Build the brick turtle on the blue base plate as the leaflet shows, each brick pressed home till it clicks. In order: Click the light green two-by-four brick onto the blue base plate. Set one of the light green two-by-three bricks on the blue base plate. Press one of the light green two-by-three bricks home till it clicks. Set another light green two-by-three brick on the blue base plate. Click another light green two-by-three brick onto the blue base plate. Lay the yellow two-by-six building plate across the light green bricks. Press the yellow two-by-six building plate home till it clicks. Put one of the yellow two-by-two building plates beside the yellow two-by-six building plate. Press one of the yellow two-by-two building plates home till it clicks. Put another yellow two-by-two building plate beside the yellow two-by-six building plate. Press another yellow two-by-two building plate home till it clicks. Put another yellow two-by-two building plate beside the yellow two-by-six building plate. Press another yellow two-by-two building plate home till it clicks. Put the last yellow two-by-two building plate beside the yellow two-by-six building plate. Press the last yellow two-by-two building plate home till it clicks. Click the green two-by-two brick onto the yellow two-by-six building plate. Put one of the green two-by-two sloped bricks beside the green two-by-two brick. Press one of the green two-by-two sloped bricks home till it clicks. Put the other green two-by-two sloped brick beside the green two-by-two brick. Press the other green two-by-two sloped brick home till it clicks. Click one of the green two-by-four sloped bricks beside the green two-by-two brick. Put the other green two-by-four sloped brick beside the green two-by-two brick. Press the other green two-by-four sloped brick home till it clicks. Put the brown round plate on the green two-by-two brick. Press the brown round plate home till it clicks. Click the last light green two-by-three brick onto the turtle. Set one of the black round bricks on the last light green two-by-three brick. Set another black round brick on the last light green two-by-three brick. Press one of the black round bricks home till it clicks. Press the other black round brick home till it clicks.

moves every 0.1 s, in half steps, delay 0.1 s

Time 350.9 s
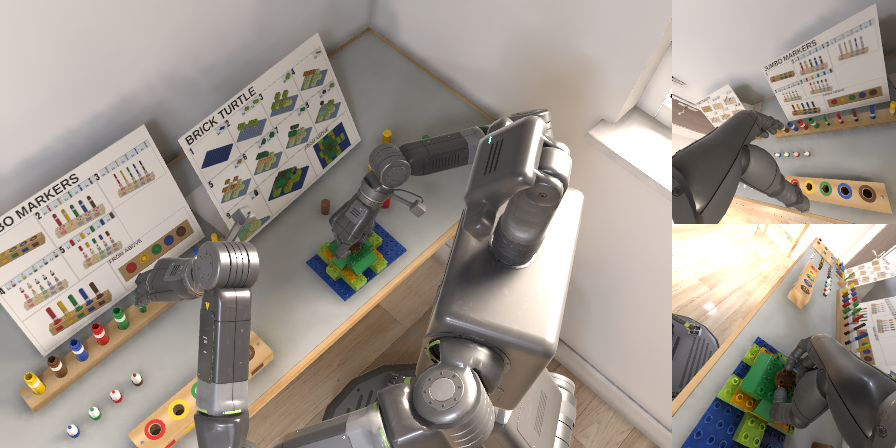C558 R520852450500600501428501431016t516525607i517567608m506545562r490543556l478541551e609800490 L444782386500600500595500468096t515512623i521394624m504394625r487393622l472396602e470775310

hold
R498498499e494488515
Re484464539
Re476446553
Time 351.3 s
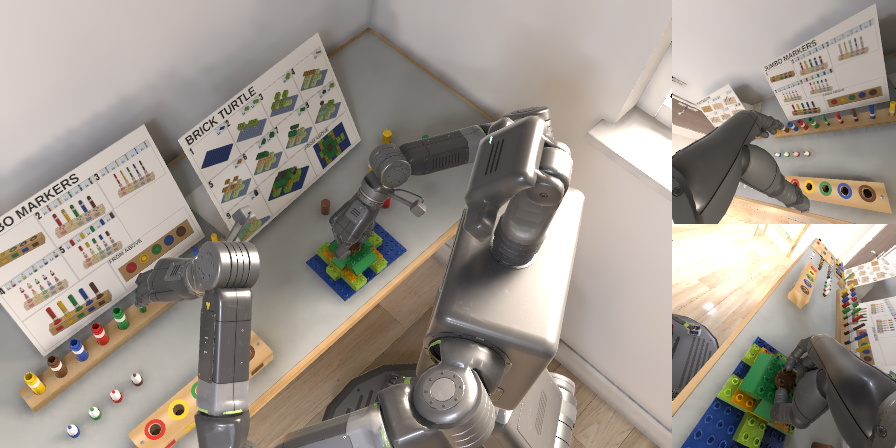C558 R520852450500600501427501431016t516525607i517567608m506545562r489543556l478541551e608798494 L444782386500600500595500468096t515512623i521394624m504394625r487393622l472396602e470775310

Re472440553
Re470442547
Re469446540
Re470452534
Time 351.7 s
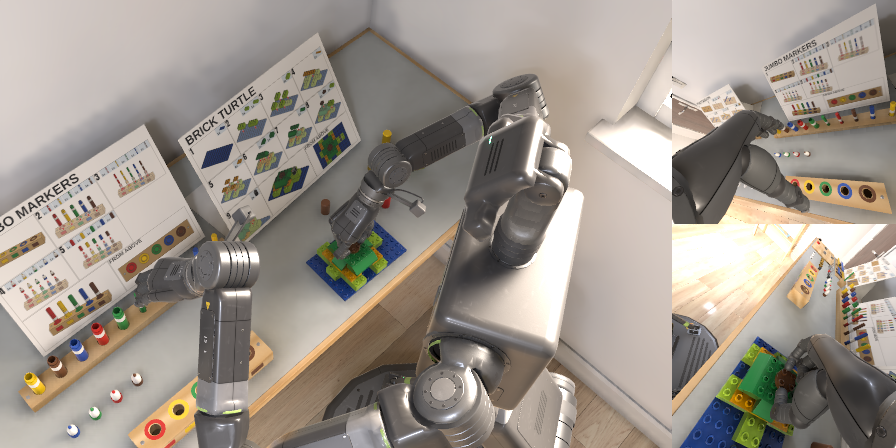C558 R520852450500600501427501431016t516525607i517567608m506545562r489543556l478541551e604789502 L444782386500600500595500468096t515512623i521394624m504394625r487393622l472396602e470775310

Re471454530
Re473460524
Re475464521
Re475468516
